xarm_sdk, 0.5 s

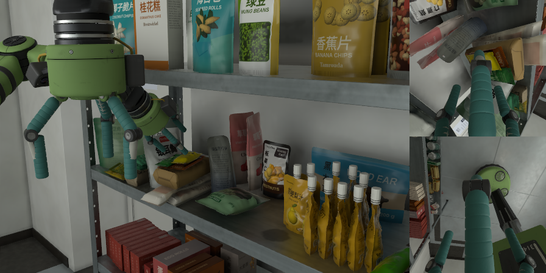R 413 2 237, 0 0 -100, 0 -100 0, 102. L 443 514 152, 43 59 -68, -34 -59 -73, 67. Camera 572 -457 379, -6 98 -21, 100 6 -1
right.set_servo_cartesian([412.8, 2.1, 237.0, -179.9, -0.1, 0.0])
right.set_gripper_position(849)
left.set_servo_cartesian([442.7, 513.5, 151.6, -133.0, -3.3, -33.2])
left.set_gripper_position(557)

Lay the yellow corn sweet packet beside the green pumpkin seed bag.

right.set_servo_cartesian([413.1, 2.5, 236.8, -180.0, 0.0, 0.0])
right.set_gripper_position(850)
left.set_servo_cartesian([466.5, 545.4, 138.9, -133.1, -3.2, -33.2])
